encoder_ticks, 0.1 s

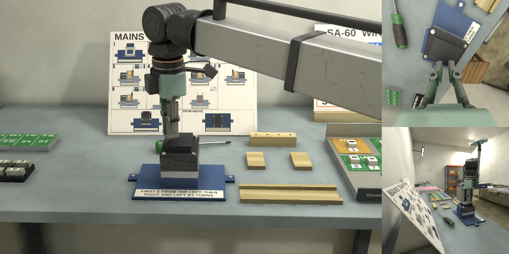R joints 40 94 173 173 0 -94 114, 662 -521 133, 0 0 -100, -43 90 0, 13. Torso joints 608. Base. Camera 566 285 505, 6 -91 -41, -100 -6 -2
2508,3122,173,173,2047,975,3344,13,608,0,0,2048

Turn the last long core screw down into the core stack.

2533,3122,173,173,2048,975,3002,13,608,0,0,2048
